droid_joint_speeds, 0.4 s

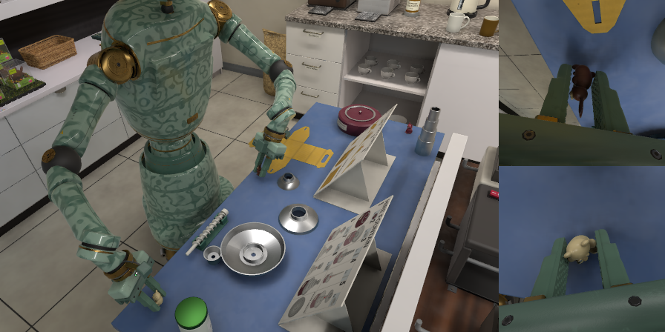R joints 40 61 -20 63 102 -75 157, 560 -574 692, 40 17 -90, 41 -91 1, 27. L joints 70 14 -72 83 99 -88 158, 500 -49 693, -13 -44 -89, 95 -31 1, 22. Torso joints 182. Base. Camera 1053 -792 1486, -48 60 -64, 81 59 -6

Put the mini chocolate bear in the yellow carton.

[0.03, 0.24, 0.00, 0.45, 0.22, -0.27, 0.27, 0.78, 0.26, 0.22, 0.03, 0.37, 0.38, -0.26, 0.24, 0.82, 0.000, 0.000, 0.000, 0.000]
